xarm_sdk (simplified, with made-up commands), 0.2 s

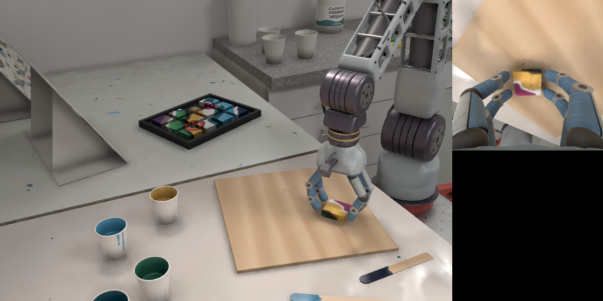R 647 170 927, 0 0 -100, 60 -80 0, 57, tips 18 -36 146, 18 36 147, -18 36 146, -18 -36 147. Camera 1116 843 1484, -29 -84 -47, -94 34 -5
arm.set_servo_cartesian([646.8, 169.6, 927.4, 179.9, -0.2, 36.6])
arm.set_gripper_position(382)
arm.move_thumb(18.5, -36.4, 146.4)
arm.move_index(18.4, 36.4, 146.7)
arm.move_middle(-18.4, 36.2, 146.4)
arm.move_ring(-18.4, -36.5, 146.6)

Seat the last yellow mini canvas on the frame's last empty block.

arm.set_servo_cartesian([647.1, 169.6, 923.7, 179.9, -0.2, 36.6])
arm.set_gripper_position(387)
arm.move_thumb(18.5, -36.3, 146.4)
arm.move_index(18.4, 35.9, 146.8)
arm.move_middle(-18.4, 36.6, 146.4)
arm.move_ring(-18.4, -36.9, 146.6)
